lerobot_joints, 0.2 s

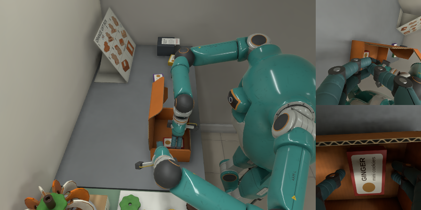R joints 95 20 -74 95 74 -90 4, 405 87 24, 12 1 -99, 0 100 1, 83, tips 0 -51 146, 12 50 147, -12 50 147. L joints 43 80 -14 100 -54 75 -56, 461 266 185, 12 -76 -64, 10 -63 77, 0, tips 0 6 145, 12 -3 146, -12 -3 146. Torso joints 461. Base. Camera 442 827 920, 3 -74 -67, -100 -5 0
{"right_j1.pos": 94.7, "right_j2.pos": 19.9, "right_j3.pos": -74.0, "right_j4.pos": 95.1, "right_j5.pos": 74.3, "right_j6.pos": -89.5, "right_j7.pos": 4.1, "right_grip.pos": 66, "right_thumb_x.pos": 0.0, "right_thumb_y.pos": -50.9, "right_thumb_z.pos": 145.6, "right_index_x.pos": 11.5, "right_index_y.pos": 49.6, "right_index_z.pos": 146.7, "right_middle_x.pos": -11.5, "right_middle_y.pos": 49.7, "right_middle_z.pos": 146.6, "left_j1.pos": 42.7, "left_j2.pos": 79.9, "left_j3.pos": -13.8, "left_j4.pos": 99.7, "left_j5.pos": -54.0, "left_j6.pos": 75.3, "left_j7.pos": -56.2, "left_grip.pos": 0, "left_thumb_x.pos": 0.0, "left_thumb_y.pos": 6.3, "left_thumb_z.pos": 145.1, "left_index_x.pos": 11.5, "left_index_y.pos": -3.1, "left_index_z.pos": 146.1, "left_middle_x.pos": -11.5, "left_middle_y.pos": -2.9, "left_middle_z.pos": 146.4, "t1.pos": 460.9, "forward.pos": 0.0, "left.pos": 0.0, "turn_left.pos": 0.0}

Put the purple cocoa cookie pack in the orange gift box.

{"right_j1.pos": 96.7, "right_j2.pos": 20.6, "right_j3.pos": -72.4, "right_j4.pos": 96.1, "right_j5.pos": 76.6, "right_j6.pos": -91.2, "right_j7.pos": 4.7, "right_grip.pos": 67, "right_thumb_x.pos": 0.0, "right_thumb_y.pos": -50.8, "right_thumb_z.pos": 145.7, "right_index_x.pos": 11.5, "right_index_y.pos": 50.1, "right_index_z.pos": 146.7, "right_middle_x.pos": -11.5, "right_middle_y.pos": 50.1, "right_middle_z.pos": 146.6, "left_j1.pos": 42.7, "left_j2.pos": 79.8, "left_j3.pos": -13.8, "left_j4.pos": 99.7, "left_j5.pos": -54.0, "left_j6.pos": 75.3, "left_j7.pos": -56.2, "left_grip.pos": 0, "left_thumb_x.pos": 0.0, "left_thumb_y.pos": 4.6, "left_thumb_z.pos": 144.4, "left_index_x.pos": 11.5, "left_index_y.pos": -1.3, "left_index_z.pos": 146.0, "left_middle_x.pos": -11.5, "left_middle_y.pos": -1.5, "left_middle_z.pos": 145.9, "t1.pos": 461.2, "forward.pos": 0.0, "left.pos": 0.0, "turn_left.pos": 0.0}
